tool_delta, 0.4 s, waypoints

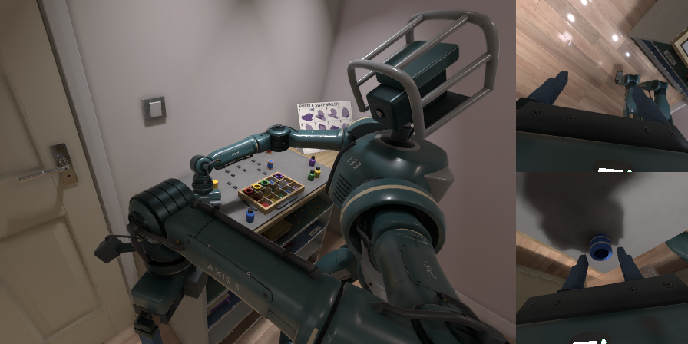R -133 597 629, 9 94 -32, 97 0 26, 50. L -95 404 228, 0 100 0, 28 0 96, 110. Base. Camera 650, 4 51 86, 100 -8 0

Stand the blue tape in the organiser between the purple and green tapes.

R500500500500500500450 B500500500
